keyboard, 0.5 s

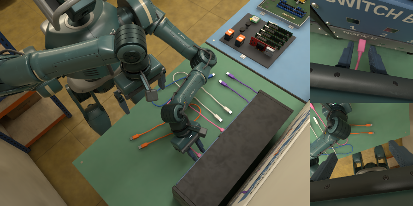R -80 576 343, 0 100 0, -79 0 -61, 110. L 82 886 274, 42 81 -41, -70 0 -71, 32. Base. Camera 1807, -8 87 49, 100 9 0

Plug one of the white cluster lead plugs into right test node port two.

L> a7 r12 w8
